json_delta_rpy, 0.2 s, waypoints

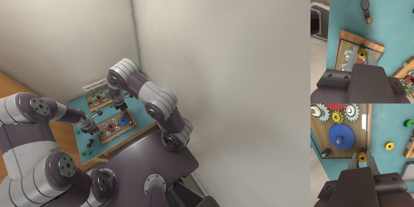R 441 -34 68, 0 0 -100, 99 17 0, 25. L 386 178 75, 0 0 -100, 98 18 0, 27. Base. Camera 0 -36 770, 44 -28 -85, -54 -84 0

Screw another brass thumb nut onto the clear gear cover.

{"right": {"position": {"x": -0.2, "y": -0.2, "z": -1.6}, "rotation": {"roll": -0.1, "pitch": 0.0, "yaw": -0.8}, "grip": 0.00}, "left": {"position": {"x": -0.5, "y": 0.1, "z": -4.9}, "rotation": {"roll": 0.1, "pitch": -0.2, "yaw": -0.9}, "grip": 0.18}, "base": {"forward": 0.2, "left": 0.0, "turn_left": 0.0}}
